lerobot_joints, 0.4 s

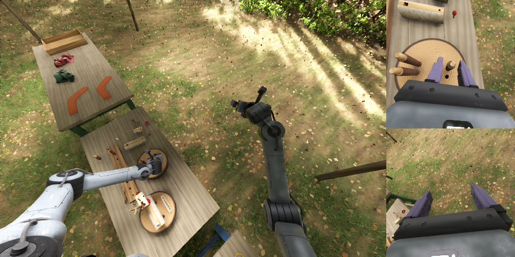R joints 39 6 -20 83 -27 -65 -133, 732 -100 1239, 75 16 -64, 10 -99 -13, 94. L joints 22 47 -78 87 10 -64 -72, 432 364 865, 48 43 -76, 67 -74 0, 37. Torso joints 649. Base. Head 17 60. Camera 224 19 1765, 48 14 -87, 29 -96 0
{"right_j1.pos": 38.7, "right_j2.pos": 6.5, "right_j3.pos": -19.7, "right_j4.pos": 83.1, "right_j5.pos": -26.8, "right_j6.pos": -65.0, "right_j7.pos": -132.8, "right_grip.pos": 100, "left_j1.pos": 22.2, "left_j2.pos": 46.8, "left_j3.pos": -78.0, "left_j4.pos": 86.5, "left_j5.pos": 10.4, "left_j6.pos": -64.1, "left_j7.pos": -71.8, "left_grip.pos": 40, "t1.pos": 648.8, "forward.pos": 0.0, "left.pos": 0.0, "turn_left.pos": 0.0, "pan.pos": 16.6, "tilt.pos": 59.9}

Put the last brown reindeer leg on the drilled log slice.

{"right_j1.pos": 38.7, "right_j2.pos": 6.5, "right_j3.pos": -19.7, "right_j4.pos": 83.1, "right_j5.pos": -26.7, "right_j6.pos": -64.9, "right_j7.pos": -132.8, "right_grip.pos": 100, "left_j1.pos": 21.4, "left_j2.pos": 51.8, "left_j3.pos": -75.6, "left_j4.pos": 96.9, "left_j5.pos": 8.8, "left_j6.pos": -69.7, "left_j7.pos": -71.7, "left_grip.pos": 41, "t1.pos": 649.0, "forward.pos": 0.0, "left.pos": 0.0, "turn_left.pos": 0.0, "pan.pos": 16.6, "tilt.pos": 59.9}
